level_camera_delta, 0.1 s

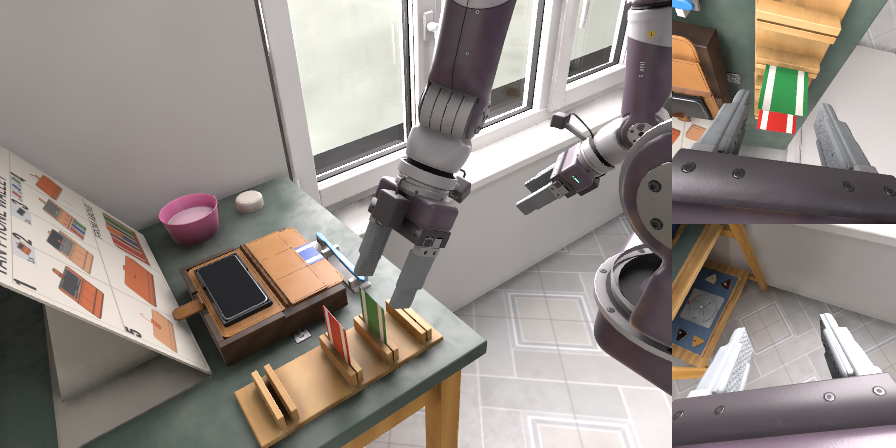R 320 508 784, -61 71 35, 49 -1 87, 69. L 12 391 441, -43 86 -26, 53 0 -85, 66. Base. Camera 499, -7 56 83, 99 12 0

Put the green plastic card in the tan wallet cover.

R499500500500500500501 L490520494500500500496 B500500500
